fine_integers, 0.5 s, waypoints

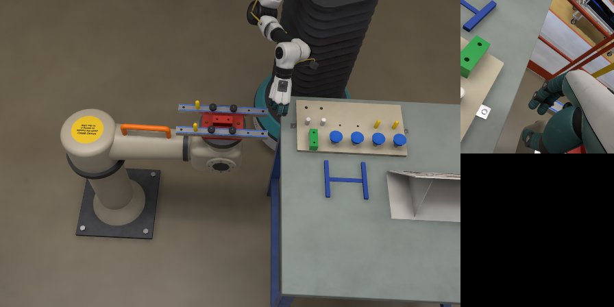R 440 -387 953, 0 0 -100, 90 -43 0, 28, tips 15 25 124, 23 68 126, 6 69 125, -10 40 66, -22 39 60. Base. Camera 1363 -916 2524, -45 16 -88, 30 95 2
44020,-38736,95294,26510,16801,5,2831,1469,2512,12429,2348,6834,12573,604,6852,12545,-976,4038,6572,-2158,3875,5955,0,0,0

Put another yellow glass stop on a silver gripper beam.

50220,-25119,94784,17901,25787,-31,3087,1472,2431,12429,2347,6915,12573,604,6933,12545,-978,4041,6587,-2082,3925,5980,-3,13,1
